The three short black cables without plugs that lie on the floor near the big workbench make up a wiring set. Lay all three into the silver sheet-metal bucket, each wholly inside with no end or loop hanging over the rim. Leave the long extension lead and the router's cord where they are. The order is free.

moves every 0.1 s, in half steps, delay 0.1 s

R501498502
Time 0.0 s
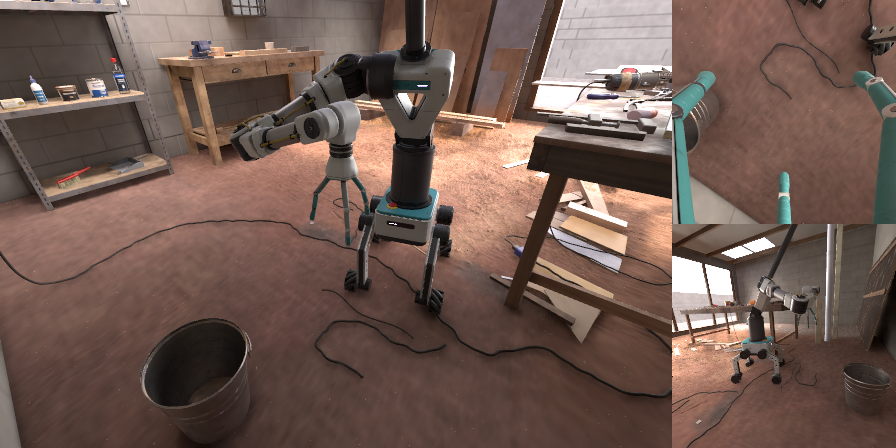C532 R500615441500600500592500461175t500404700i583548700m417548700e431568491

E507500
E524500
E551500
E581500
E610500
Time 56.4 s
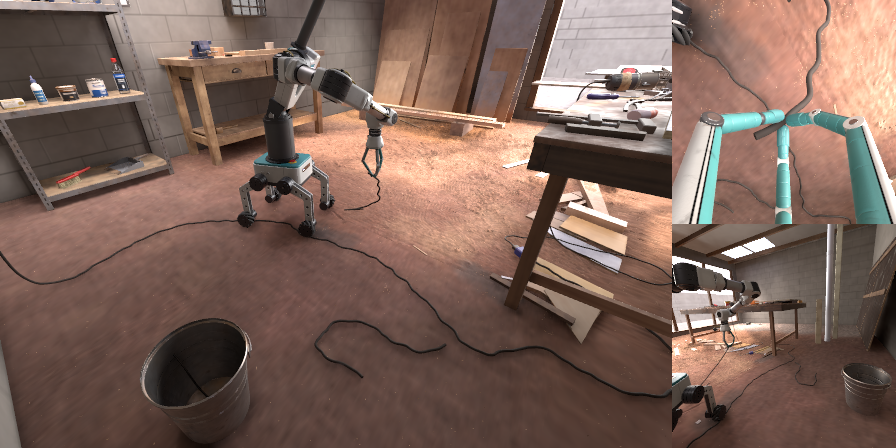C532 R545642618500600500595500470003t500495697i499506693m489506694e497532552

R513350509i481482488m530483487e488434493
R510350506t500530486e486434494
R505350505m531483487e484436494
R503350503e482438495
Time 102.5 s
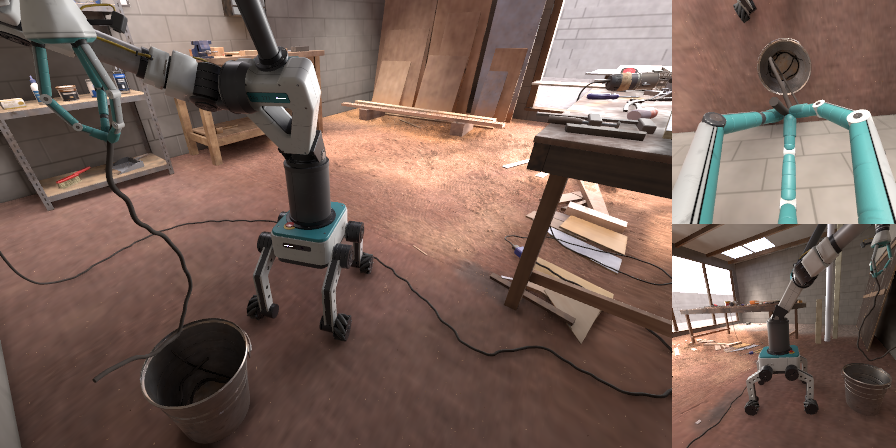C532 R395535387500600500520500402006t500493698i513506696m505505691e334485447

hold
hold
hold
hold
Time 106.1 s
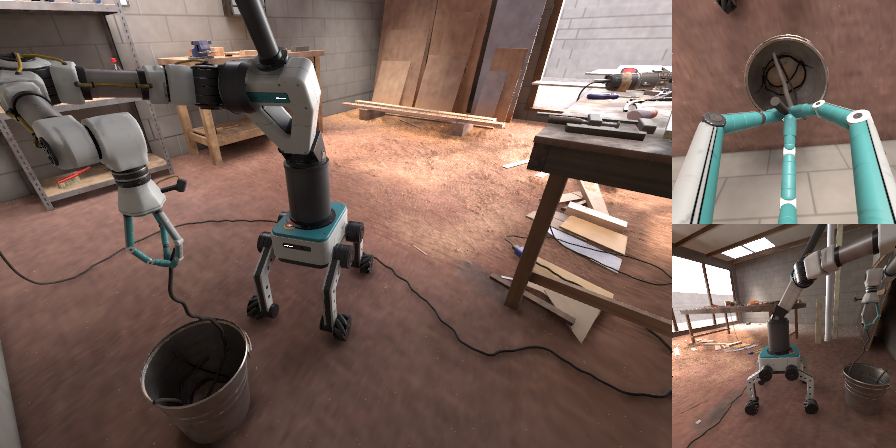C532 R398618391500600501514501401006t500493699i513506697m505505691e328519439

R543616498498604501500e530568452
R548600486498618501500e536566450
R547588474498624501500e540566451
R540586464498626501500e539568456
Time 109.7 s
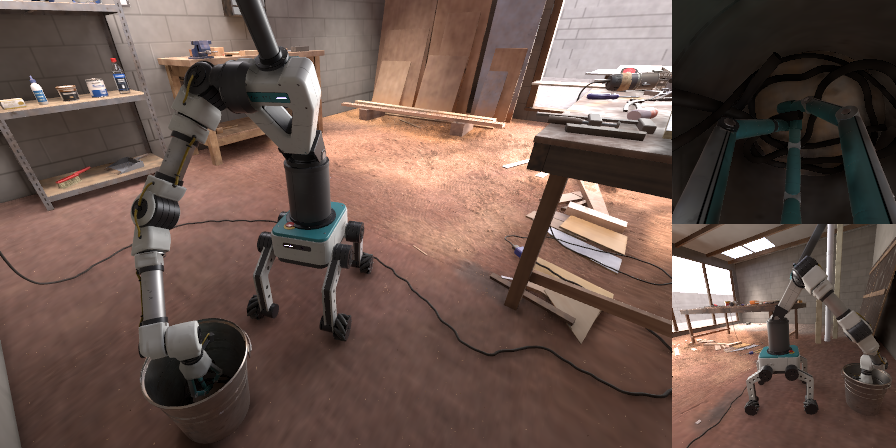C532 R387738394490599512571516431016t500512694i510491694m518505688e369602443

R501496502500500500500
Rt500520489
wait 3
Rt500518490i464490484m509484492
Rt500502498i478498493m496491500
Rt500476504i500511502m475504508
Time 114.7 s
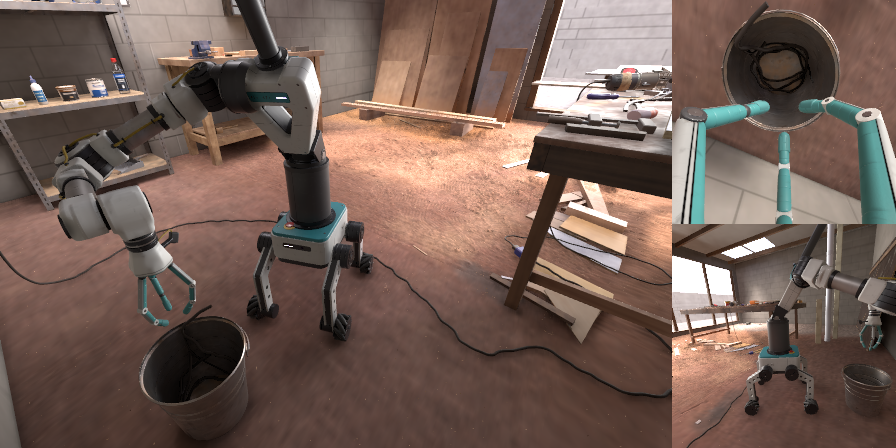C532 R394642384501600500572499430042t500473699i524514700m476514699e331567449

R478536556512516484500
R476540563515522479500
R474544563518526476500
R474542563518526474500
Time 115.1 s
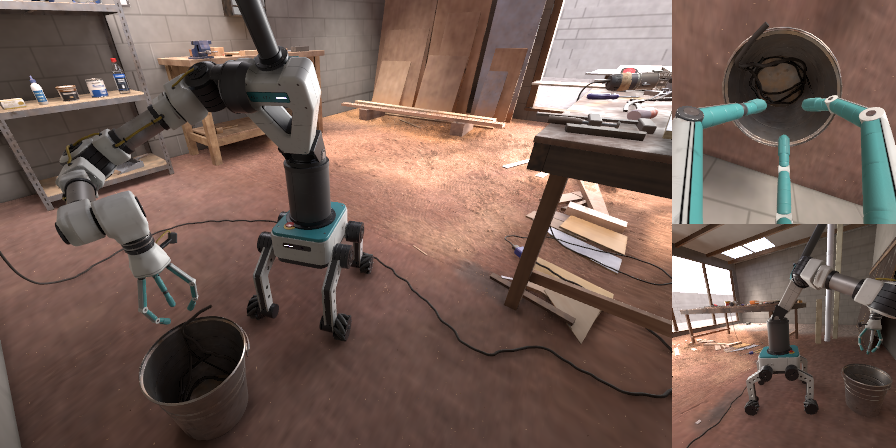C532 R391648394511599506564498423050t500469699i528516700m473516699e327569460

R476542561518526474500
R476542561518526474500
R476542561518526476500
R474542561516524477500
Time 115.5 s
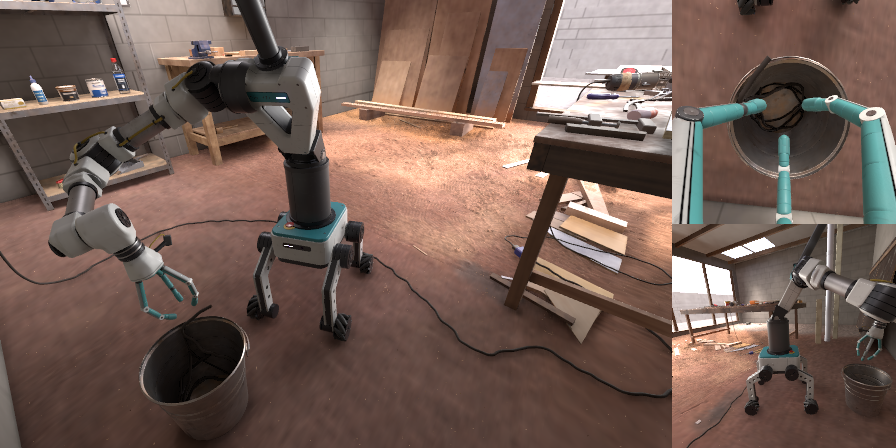C532 R388656405527595514551498414050t500469699i528516700m473516699e324570473

R479538558514520482500
R483532549509514487500
R490518530504508493500
hold
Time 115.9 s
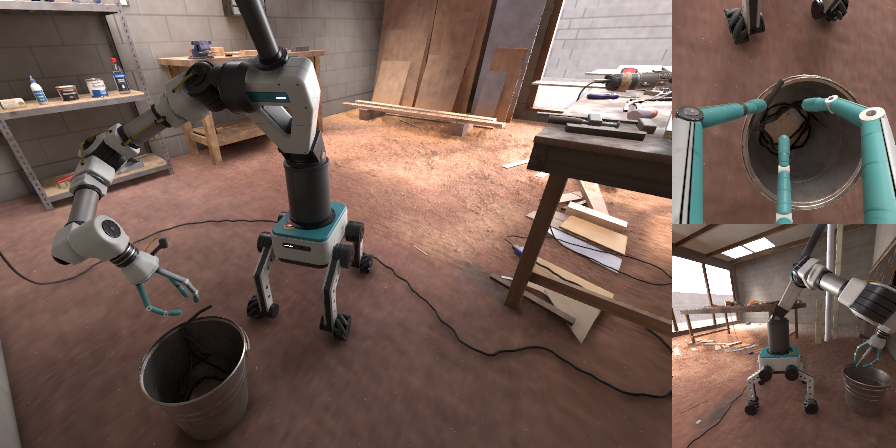C532 R385662414539590517541500409050t500469699i528516700m473516699e323570481

hold
R502498501
hold
R502500501t500502500i497499500m502499500
R503512503501502498500t500504499i494497499m505497499
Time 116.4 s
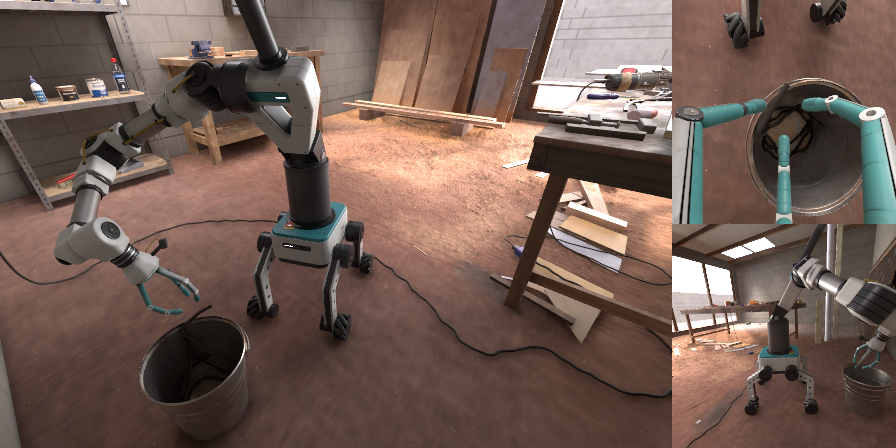C532 R384663416540590517540500408050t500469699i527516700m473516699e323570482

R504530507504502493500t500514496i483490495m517490495
R505548511507504488500t500503499i497498499m503498499
R508560512506504486500t500497502i505502502m496502502
R510560514506502490500t500492503i509505503
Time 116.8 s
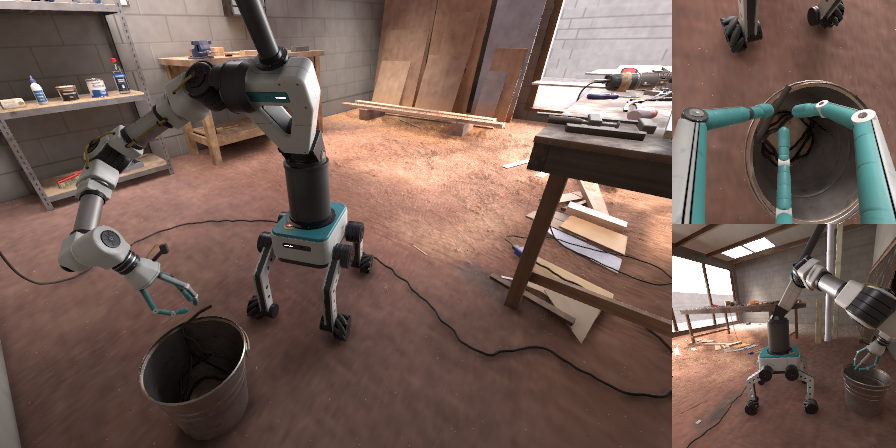C532 R385670417546587519538500408035t500475698i520512698m479512698e325574482

R516556514
R520546511i501501500
R519534509500500500500
R512520507
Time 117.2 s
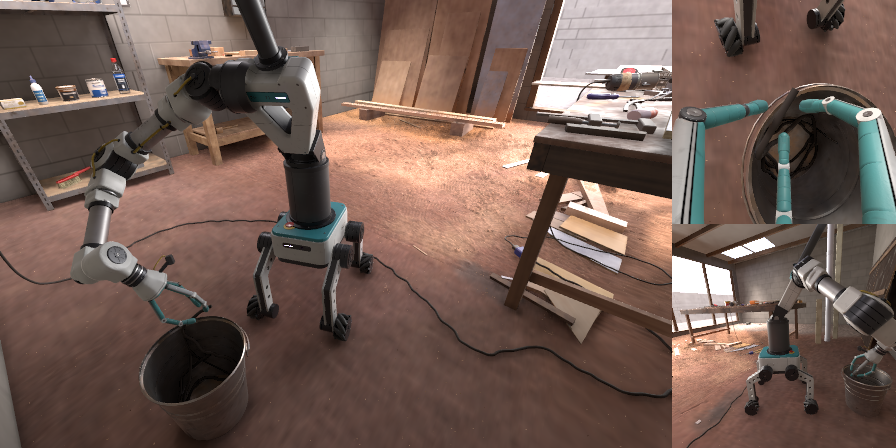C532 R388679419548585521538501408044t500471700i525514700m475514700e327579481

hold
hold
hold
Rt500503500i497499500m503499500
Rt500505500i496497500m505497500
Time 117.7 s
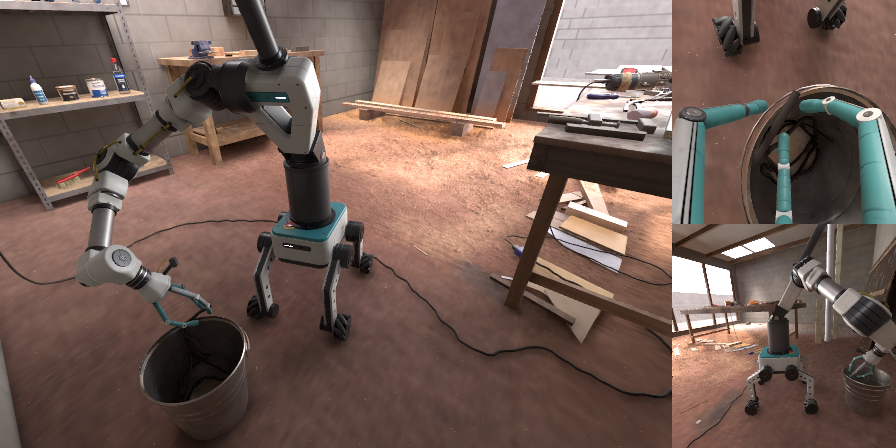C532 R389680419548585521538501408043t500472700i524514700m476514700e328579481

Rt500505500i496497500
Rt500505500i496497500m505497500
Rt500505500i495498500m505497500
Rt500505500i495498500m505497500
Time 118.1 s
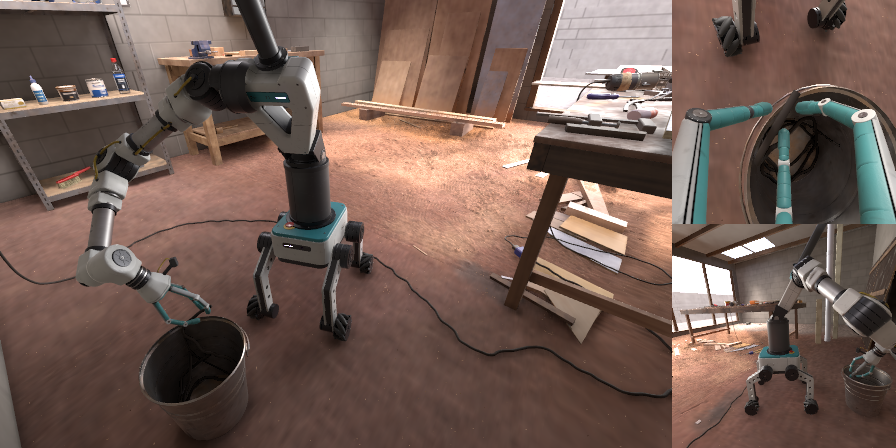C532 R389680419548585520538501408029t500479700i519511700m482510700e328579481

Rt500505500i496498500m505497500
Rt500505500i496497500m505497500
Rt500505500i496497500m505497500
Rt500505500i496497500m505497500
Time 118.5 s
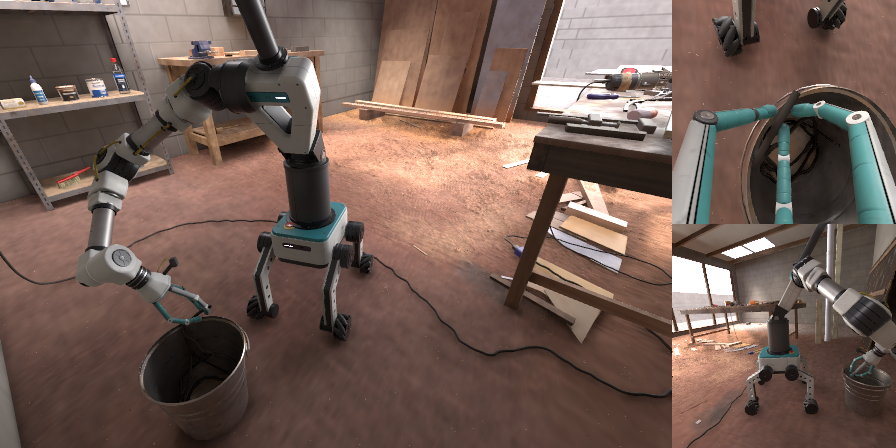C532 R389680419548585520538501408016t500485700i513508699m489506700e328579481

Rt500505500i496498500m505497500
Rt500505500i496498500m505497500
Rt500506500i495497500m505497500
Rt500507499i494496499m506496499
Rt500502499i493496499m507496499
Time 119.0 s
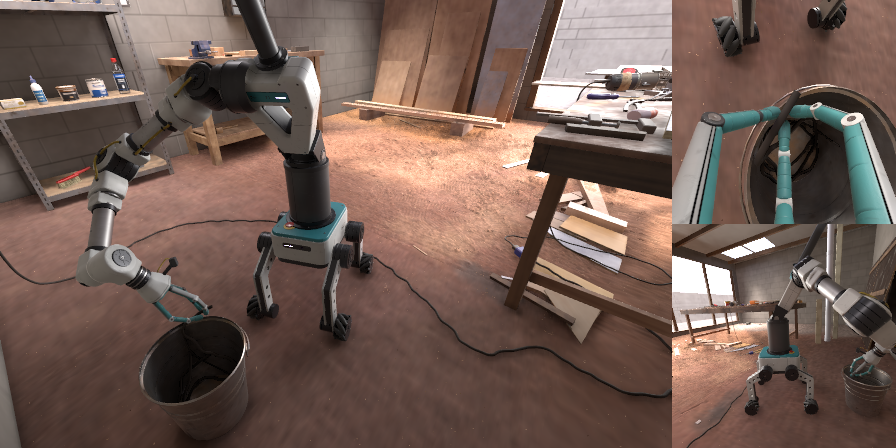C532 R389680419548585520538501408009t500489701i511507701m492505701e328579481

Rt500504498i496497498m504497498
Rt500515494i483489492m517489492
Rt500527489i471482484m529482483
Rt500534484i462477477m539477476
Rt500532485m537477477
Ri466478479
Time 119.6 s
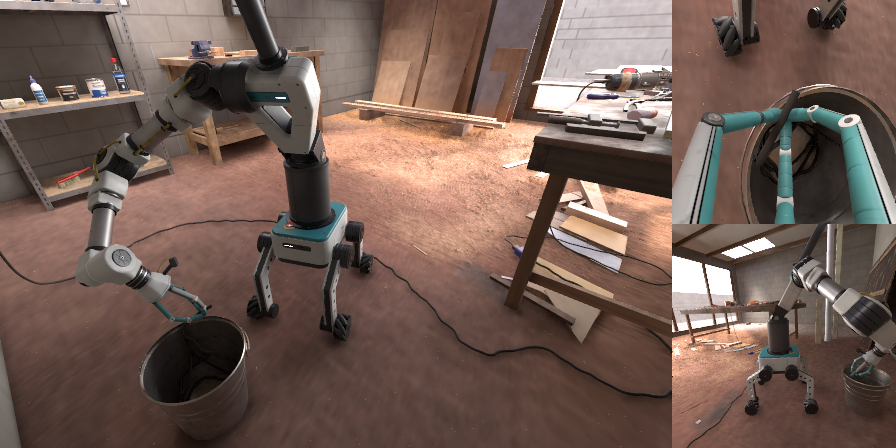C532 R389680419548585520538501408001t500494698i505506698m499507698e328579481

hold
hold
R497494488491486498500
R492490477481470499500t500529488
R488488466475456501500
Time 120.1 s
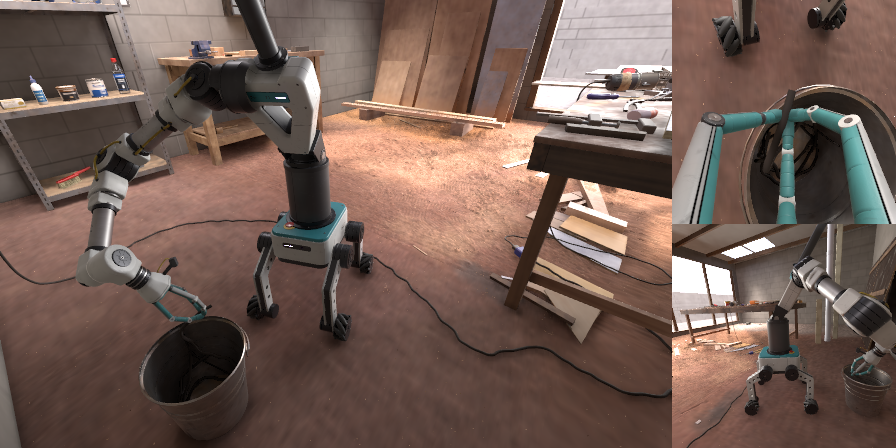C532 R389680419548585520542498409001t500494697i506505698m499507699e328579481

R488488464473448506500
R492488463472442510500
R494488462469436517500
R496490464471430521500
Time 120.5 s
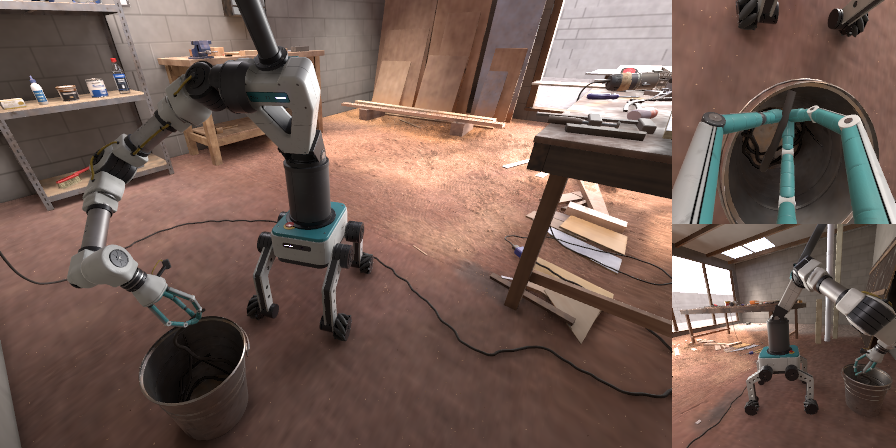C532 R386678412539590519568486428001t500494698i505506698m498507699e328578475

R498492465472424527500
R497492468475418530500
R498494470478412531500
R496496472483406528500
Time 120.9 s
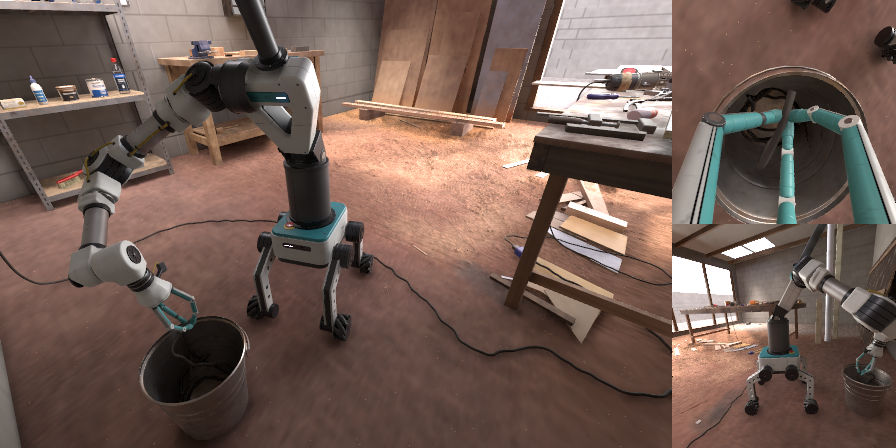C532 R383678405513598516596492475001t500494698i505506698m498507699e330577466

R497500474487400527500e516490437
R495506474493394519500
R493510475497388513500
R491516476502386506500i467477480
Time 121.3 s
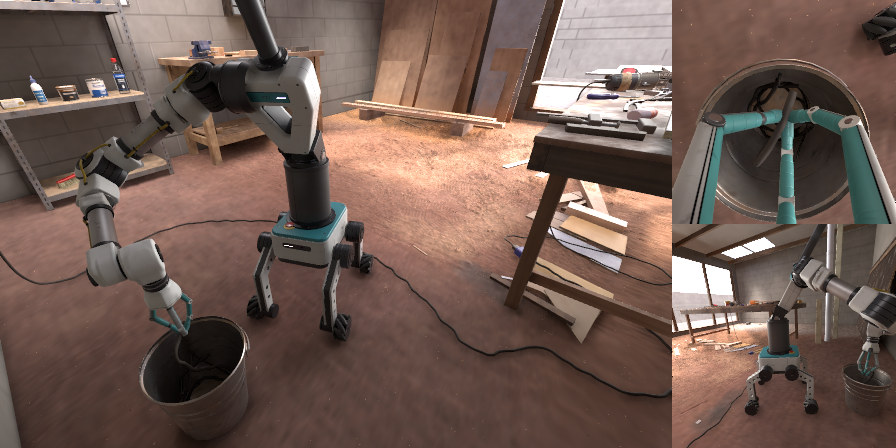C532 R381679400492599511593503536001t500494698i504507698m497506699e332576456

R491520476504384501500
R493522475506384498500e508488469
R495526474507382496500e508488469
R495528474509384495500e510488470
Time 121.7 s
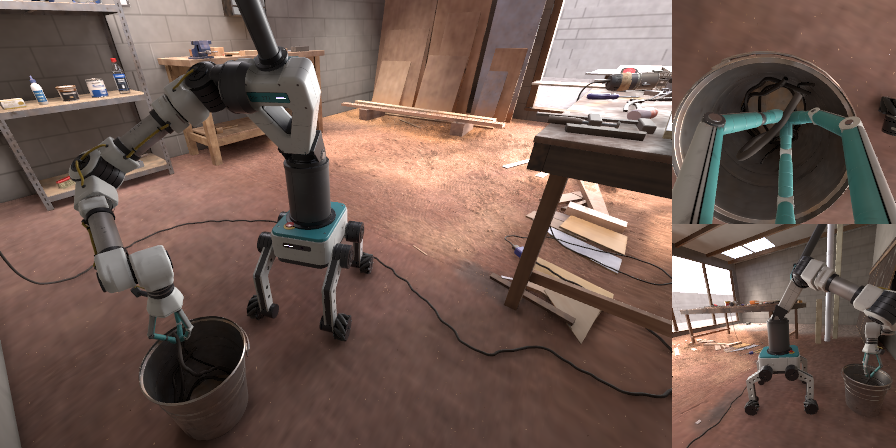C532 R379683396486599507556502583001t500494698i503509698m497504699e334574450

R497530476511384495500e513494471
R502534477510384497500e517496470
R504536476510382497500
R506542477510382499500
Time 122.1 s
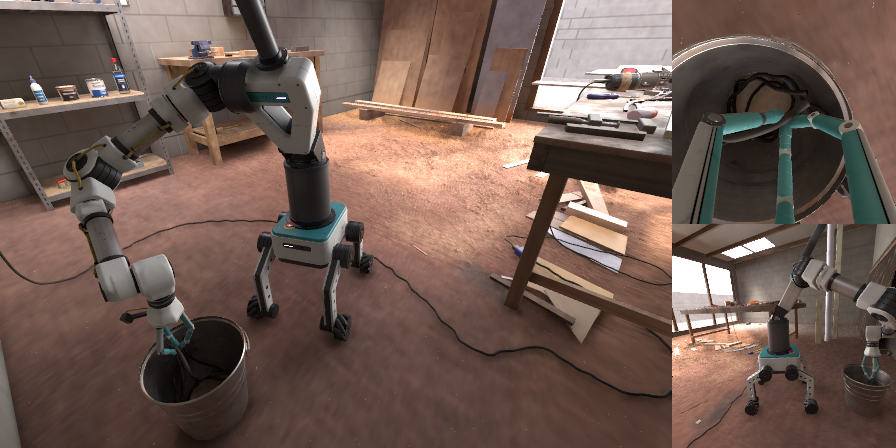C532 R379689392485599503490495599002t500494698i498511697m497503699e336572445

R508546477510382499500
R512556478508382500500
R515562479508384500500
R515566481509386502500
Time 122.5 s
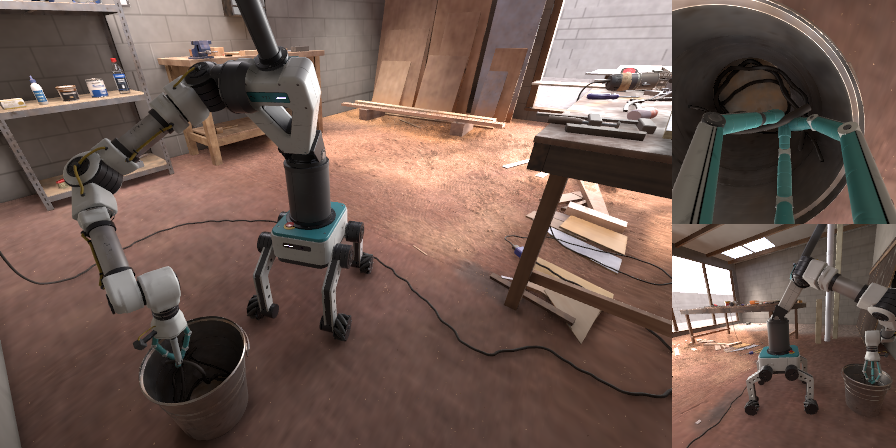C532 R380699387485599498423489563002t500494698i495512697m496503699e341574440

R515566485509390502500e540520466
R515564487509396502500
R513562488507404502500
R512558490505410503500i478472482
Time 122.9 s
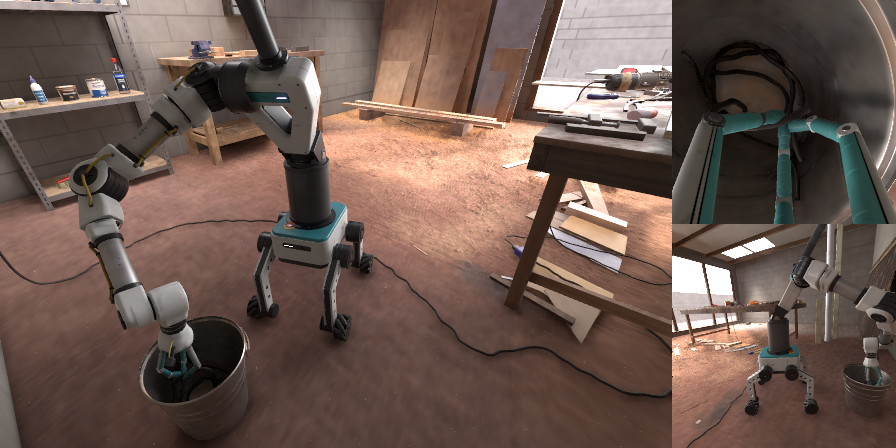C532 R382709384486599495402487512003t500494698i494512696m496502699e347577434

R510556493505416503500
R510552493505422503500
R510550493505426503500t500527488
R511548495503430503500
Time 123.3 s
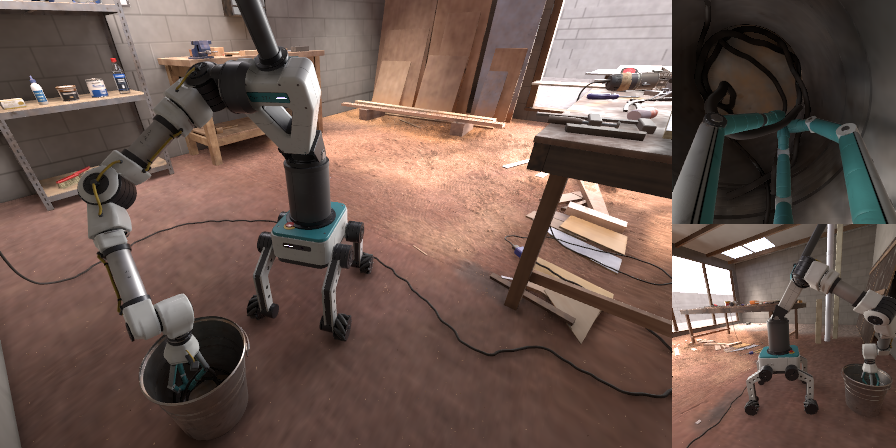C532 R384720382488599492410486458002t500496697i493511696m495502699e353581432

R511548495503434503500
R510546497501440504500
R510544497501444504500
R508542498501450504500i479473483
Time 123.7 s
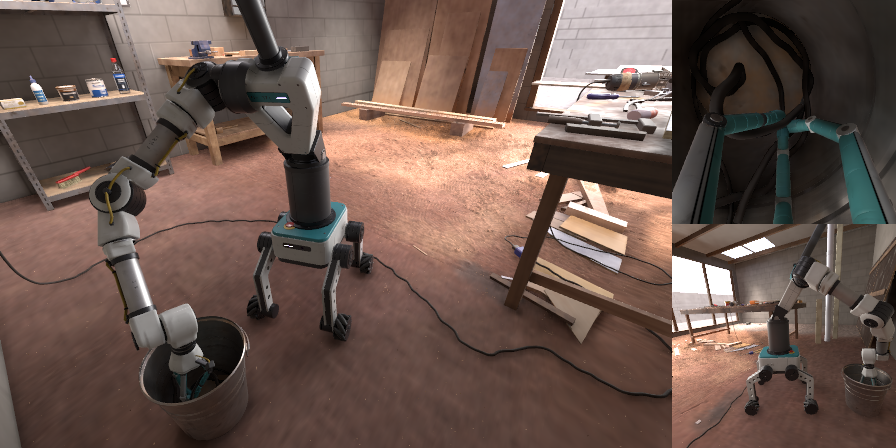C532 R386728380489599490432486428002t500496697i493511696m495501699e359585431

R508540500501454504500
R506536500501458504500
R506534500499464502500
R504524501499476502500
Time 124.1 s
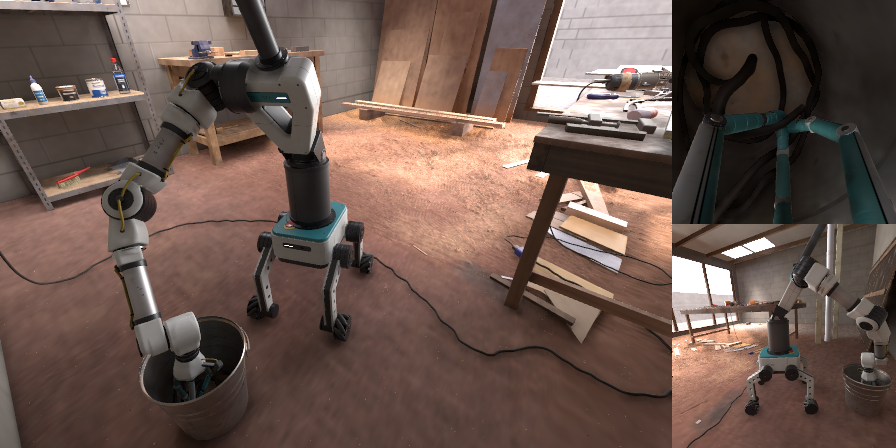C532 R387734380490599490450486414002t500496697i493511696m495501699e365590431

hold
hold
hold
hold
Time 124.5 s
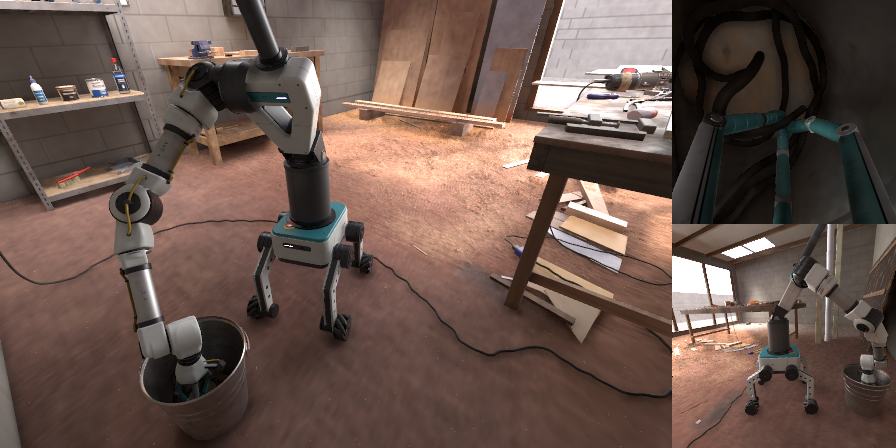C532 R387737380491599489457486411002t500496697i493511696m495501699e366591431

R501496502500500500500
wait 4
Rt500525488i477480484m536481479
Rt500512494i490488492m521490488
Rt500489500i514502501m496504498
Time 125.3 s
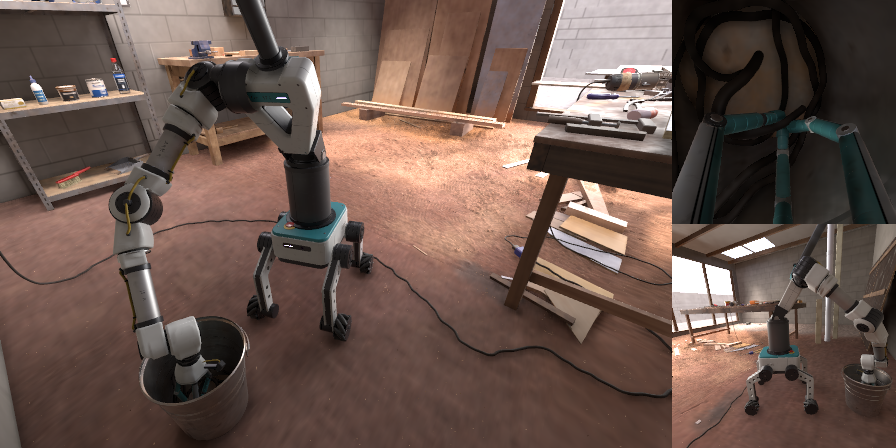C532 R387736379491599490457487410004t500496697i490512695m495501699e366591431

Rt500474502i531510504m479514501
Rt500472503i535511505m476516502
Rt500475503i538505505
Rt500486501i519498501m493504500
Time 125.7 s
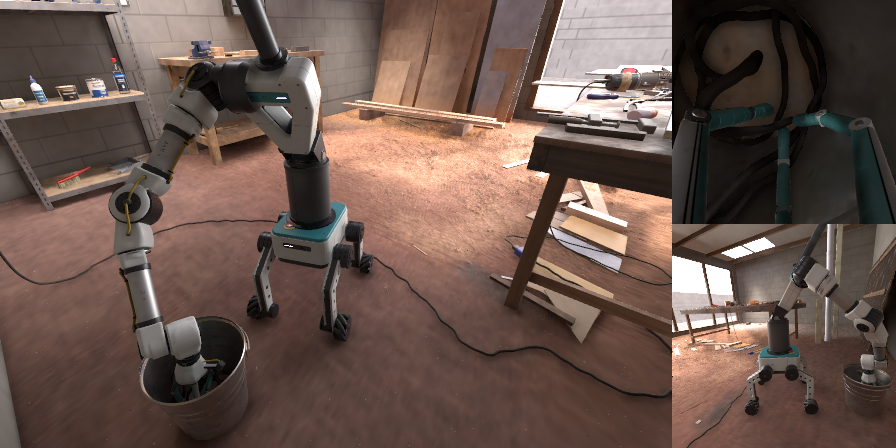C532 R387736379491599490458487410046t500470699i521521699m475514699e366591431

Rt500492500i503495500m499501500
Rt500507498i489494498m508495498
Rt500522496i475488494m520488494
Rt500532492i466482488m532481488
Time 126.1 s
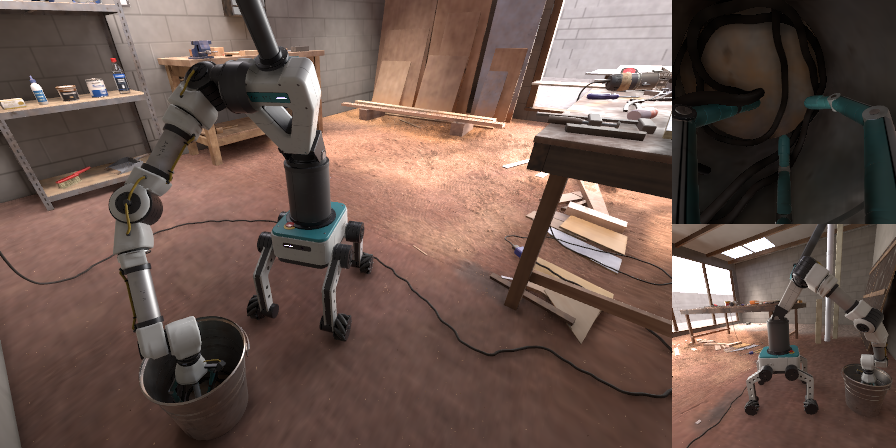C532 R387736379491599490458487410047t500466699i526514698m477514698e366591431

Rt500528492i470483488m529483488
Rt500487504i518510506m481511506
R496498501t500474507
Rt500472507
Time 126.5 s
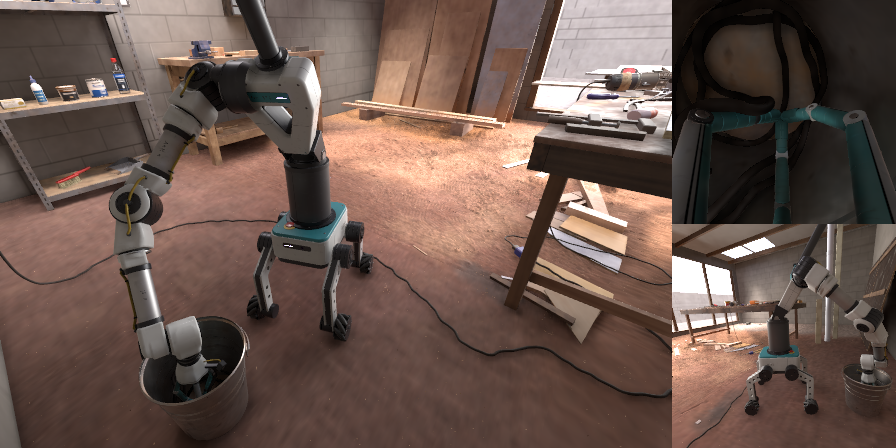C532 R387736380491599490457487410019t500479697i512506696m488506695e366591431

Rt500485503
Rt500492501
Rt500497500
Rt500500499
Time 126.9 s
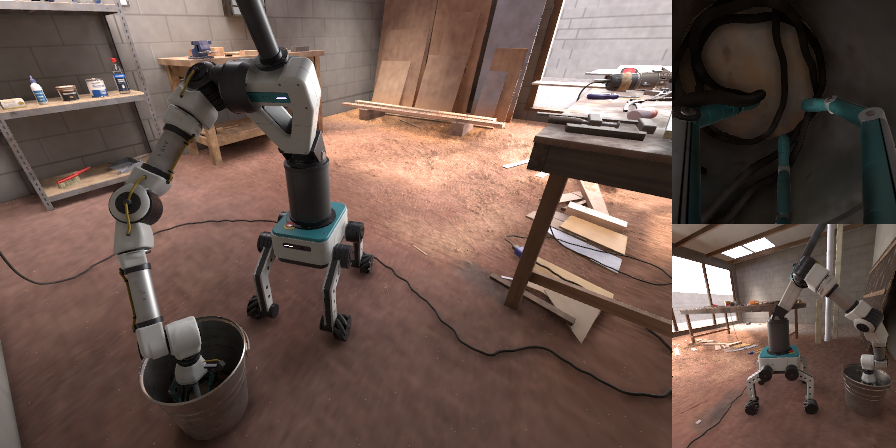C532 R387736379491599490458487410054t500460701i527515700m474515699e366591431

Rt500502499
Rt500504499
Rt500505499
Rt500506499
R499490504498494501500t500506500
R499480504498488501500t500505500
R497468505500480500500t500504500
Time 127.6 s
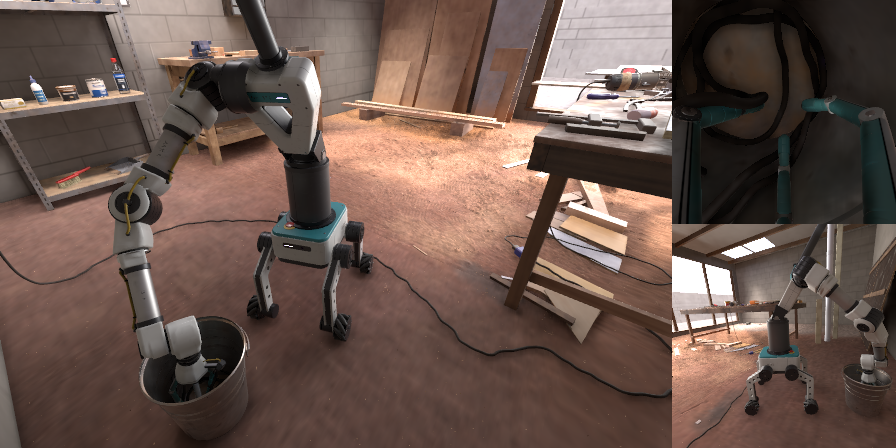C532 R387735380492599489461487409050t500467700i527515700m473515699e365590431

R497464503502478499500
R496458501502474501500
R497454503504472501500
R498448501504468501500
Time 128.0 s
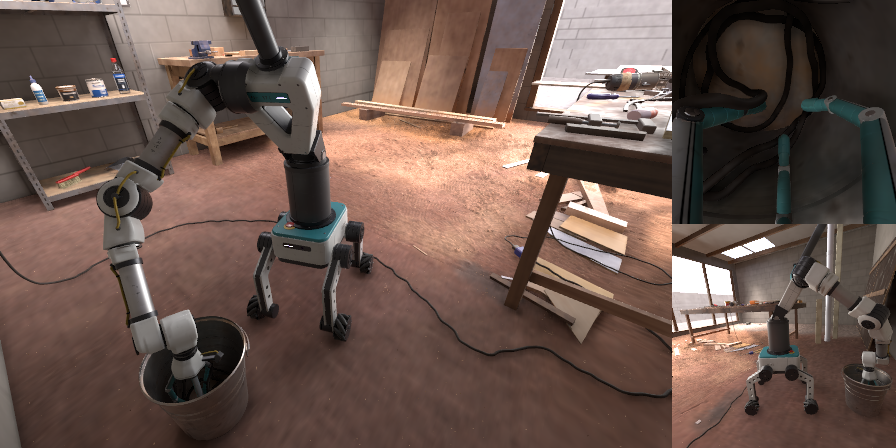C532 R387729380493599490475489404049t500469700i527515700m473515699e360585430

R501444502506466500500t500501499
R503440503506468498500
R504438505506474498500
R505434509506484498500t500499500
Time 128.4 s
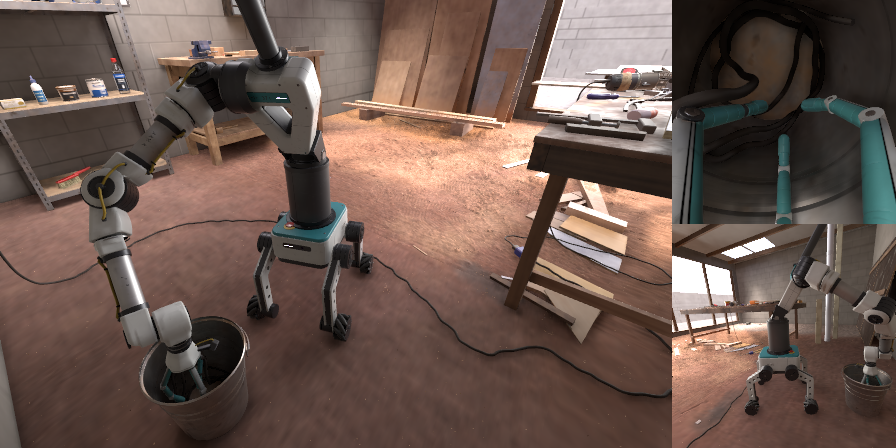C532 R387719380496600493494492400048t500471699i527515700m473515699e353577429

R507430510507492496500t500498500
R508426514507498496500
R509424516507500496500t500497501
R513420517505500496500
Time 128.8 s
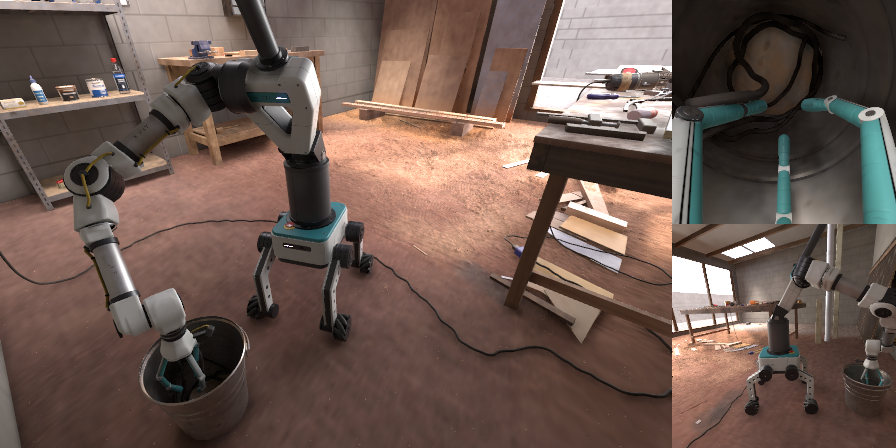C532 R389707382498600496497496400049t500469699i527515700m473515699e347570430

R514416519505500496500
R516412520e470448502
R514408521
R514404521
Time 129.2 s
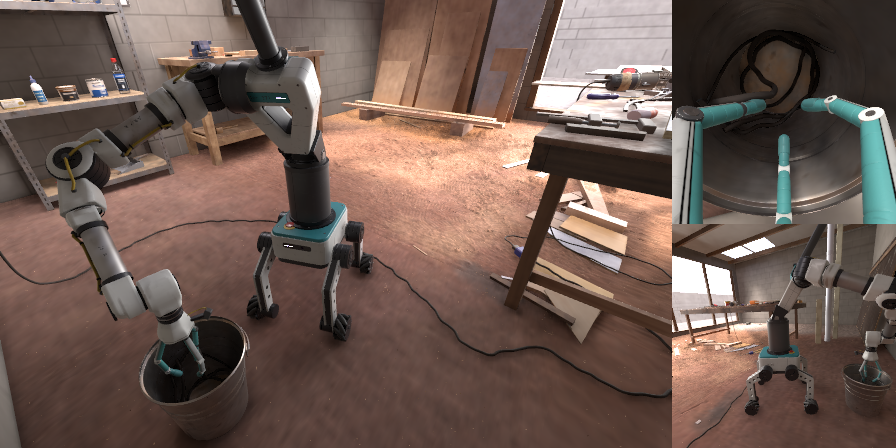C532 R391691386500600498497498400050t500468700i527515700m473515699e341560430

R514402519
R513402517
R513406515
R510410514t500501500
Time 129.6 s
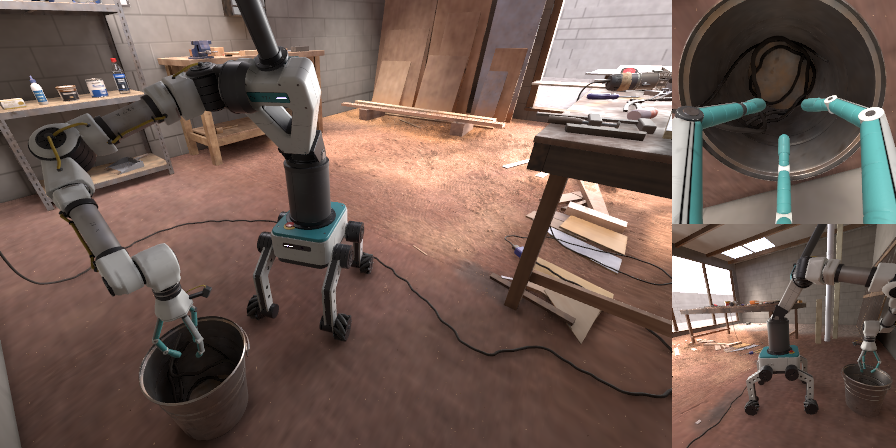C532 R393677389500600498497498400050t500468700i527515700m473515699e335550433

R510412512
R507414509
R505418505e485456506
R503422503
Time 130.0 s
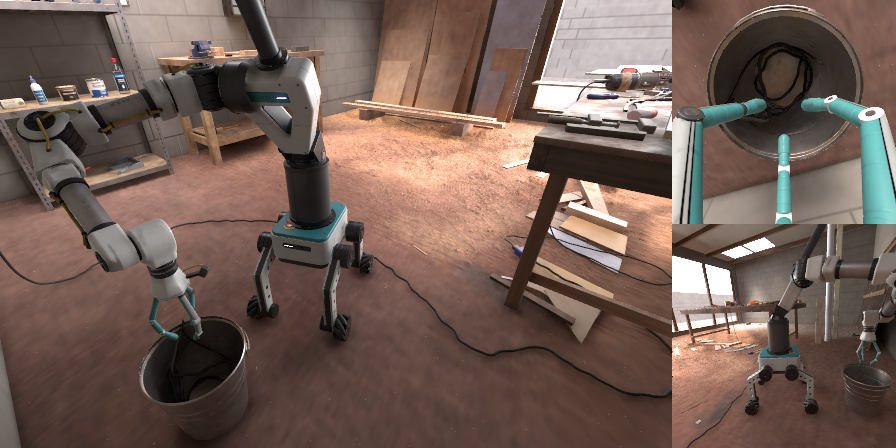C532 R394662390500600498497498400049t500468700i527515700m473515699e332542435

R503426503
R501430504
R501434504
R501440502
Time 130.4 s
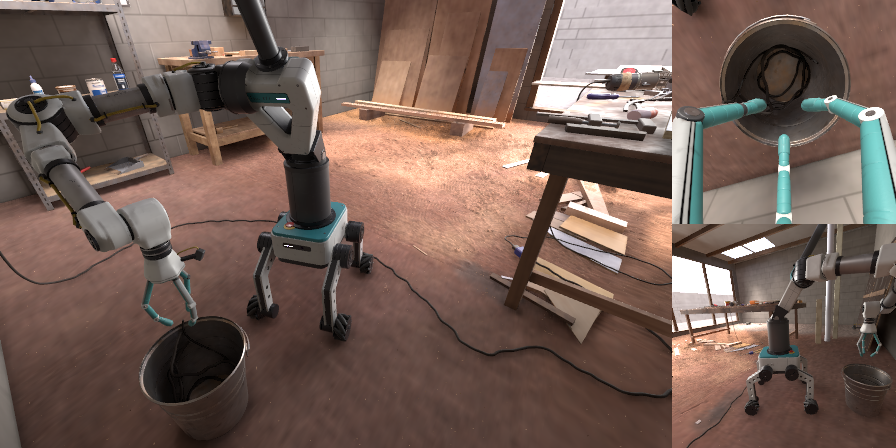C532 R394650391500600498497498400049t500469700i527515700m473515699e329535437

R502446499
R502464501
hold
R502494501
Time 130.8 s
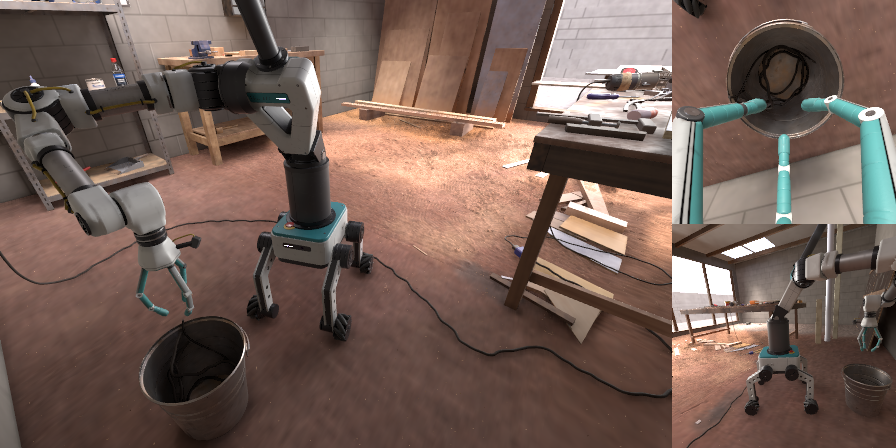C532 R395643391500600498497498400049t500469700i527515700m473515699e328532438

hold
hold
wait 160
R485516521500498500500t500505500i496498500m503498500
R468536542500496500500t500506500m504498500
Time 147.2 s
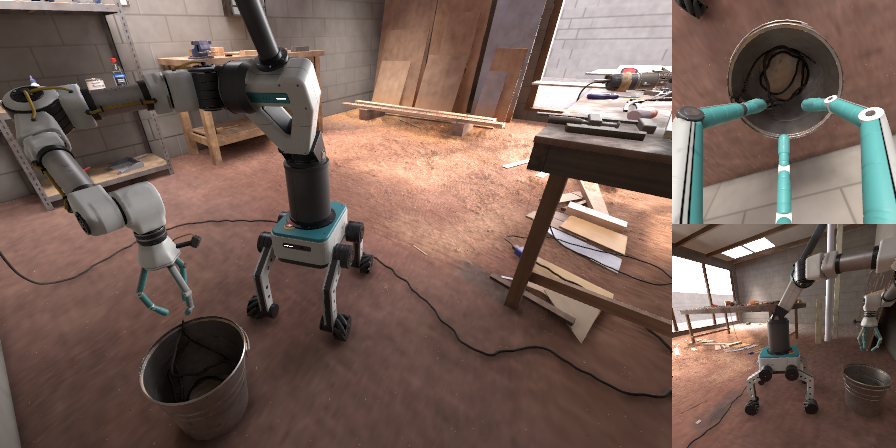C532 R394643391500600498497498400048t500470700i526515700m474515699e328532438

R450558564500490500500t500506500i496498500m504498500e472522554
R442570575500486500500t500504500i496498500m504498500e469524561
R438578582502484501500t500505499i494497499m505497499
R439582584502482501500t500513496i484491495m515491495
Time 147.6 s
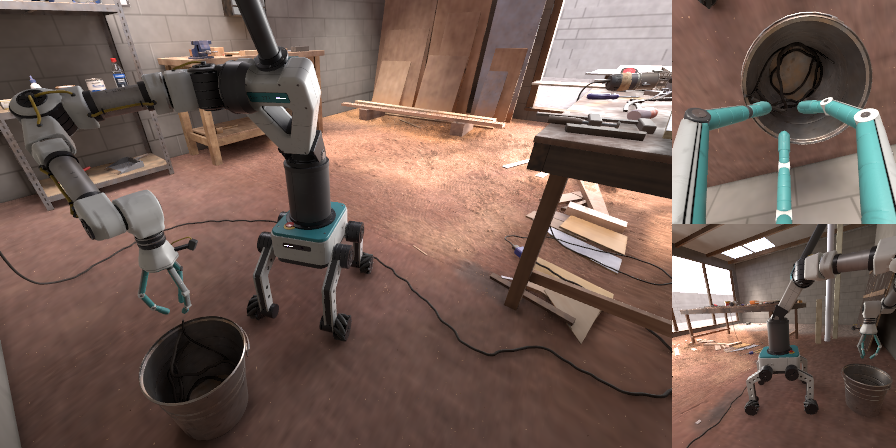C532 R385655403500600499504499400034t500477700i521512699m479512699e323536448

R447584571502484501500t500502500i498499500m502499500
R459584555502486499500t500496501i504502502m496502502
R476578534502490499500i509505503
R486566518500494500500
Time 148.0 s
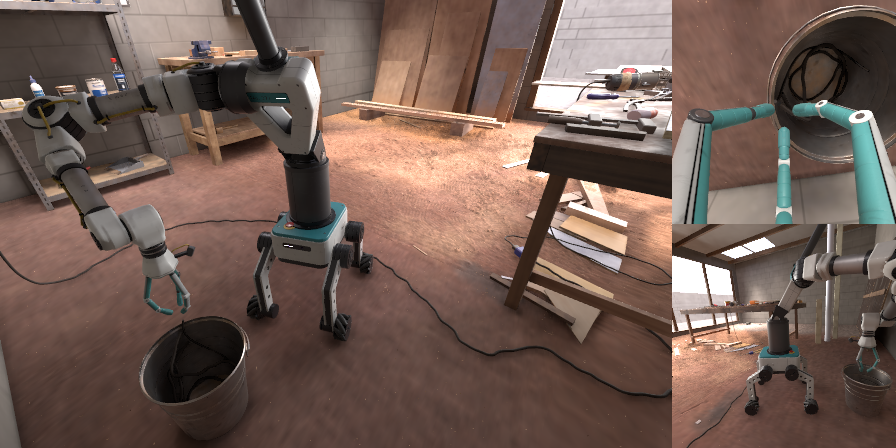C532 R377670414500600500513500401032t500478699i519511700m480511699e320542455

R494542510
hold
hold
hold
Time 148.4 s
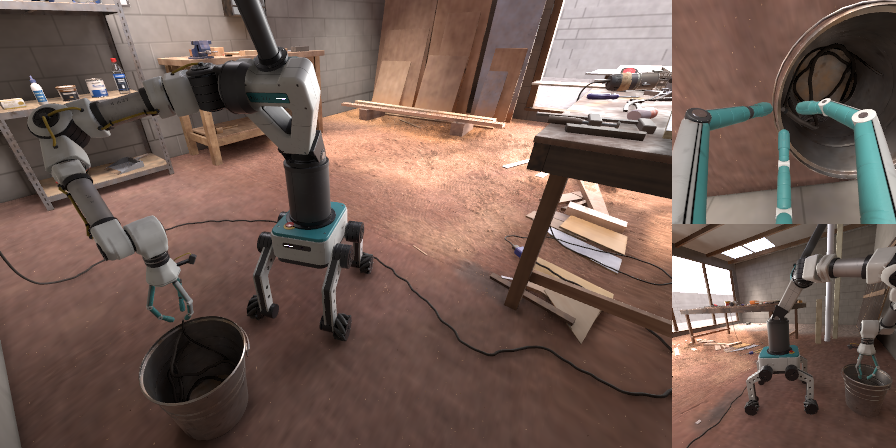C532 R376676415500600500514500401034t500477699i521512700m480512700e321545455

R502512499t500502500i497498500m503498500
R500526500t500505500i495497500m505497500e510514485
R500536500
R498534501t500505499i494497498m506497498
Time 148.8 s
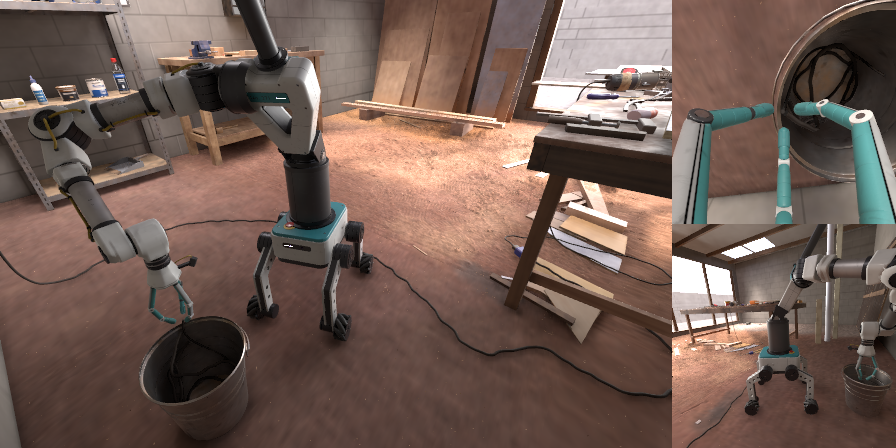C532 R376680415500600500514500401024t500482699i516509700m484509700e322547453

R498526501t500501500i499500500m501500500
R501520502
Ri502501501m498501501
hold
